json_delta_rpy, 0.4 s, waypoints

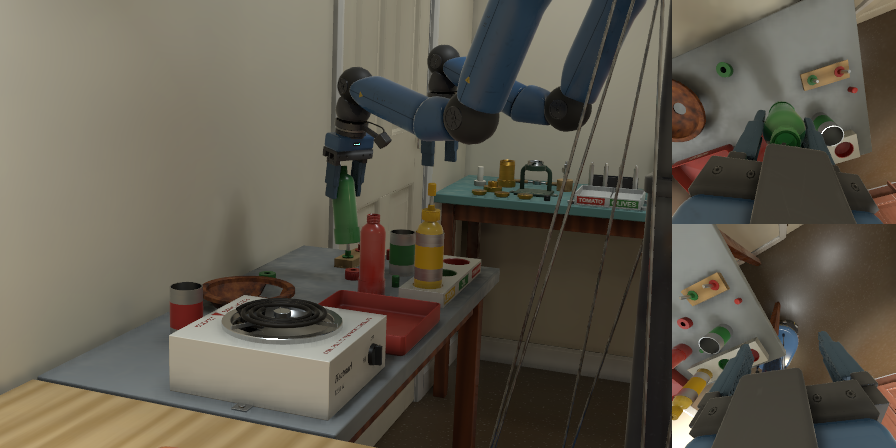R 510 -226 227, 0 0 -100, 0 -100 0, 94. L 554 91 186, 15 -4 -99, -28 -96 0, 52. Base. Camera -582 1660 521, 58 -79 -21, -80 -60 2

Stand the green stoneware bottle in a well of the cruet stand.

{"right": {"position": {"x": -0.1, "y": 0.1, "z": 0.1}}, "left": {"position": {"x": -152.4, "y": -54.8, "z": -12.9}, "rotation": {"roll": -1.5, "pitch": -5.2, "yaw": -6.6}, "grip": 0.46}}
